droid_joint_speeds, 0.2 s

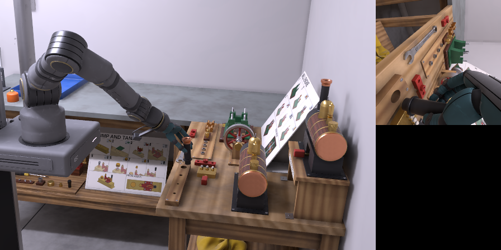R joints 53 53 64 133 14 -25 -125, 486 119 83, 65 -17 -74, 26 97 0, 17, tips 13 24 105, 20 54 105, 6 54 105. Torso joints 584. Base. Camera 654 -1158 636, -12 93 -34, 99 14 4

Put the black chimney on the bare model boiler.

[-0.49, -0.60, -0.31, -0.89, 0.59, 1.01, 0.10, 0.97, 0.000, 0.000, 0.000, 0.000, 0.000, 0.000, 0.000, 0.000, 0.000, 0.000, 0.000, 0.000, 0.00]
